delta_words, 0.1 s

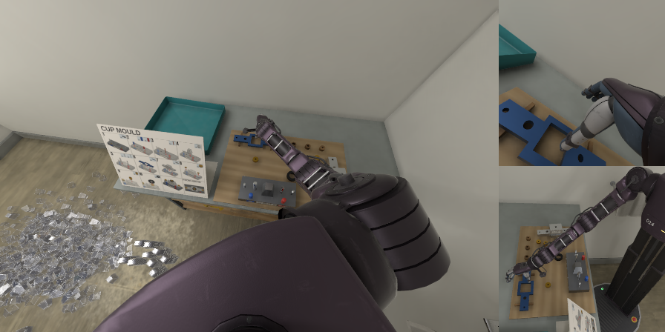R 41 650 563, -13 96 26, 13 -24 96, 81, tips 12 -11 103, 17 87 105, 3 90 105, -10 90 102, -24 87 86. Base. Head -28 62. Camera 749, 0 88 47, 100 0 0

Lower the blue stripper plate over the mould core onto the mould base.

R left 5 down 20 near 16 tipnear 11 cw 2 tipright 2t500500500i500502499m500500499l500500500 B500500500
